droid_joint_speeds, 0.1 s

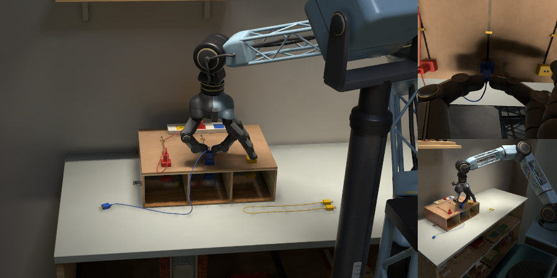R joints 22 42 71 96 136 -72 -27, 671 270 150, 3 0 -100, -9 -100 0, 6, tips 0 -17 158, 30 110 168, 0 13 160, -30 110 168. Torso joints 381. Base. Camera -853 616 985, 87 -19 -45, -21 -98 2

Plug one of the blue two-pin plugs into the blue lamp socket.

[0.00, -0.04, -0.02, 0.06, -0.09, 0.10, 0.06, 1.00, 0.000, 0.000, 0.000, 0.000, 0.000, 0.000, 0.000, 0.000, 0.000, 0.000, 0.000, 0.000, 0.000, 0.000, 0.000, 0.00]
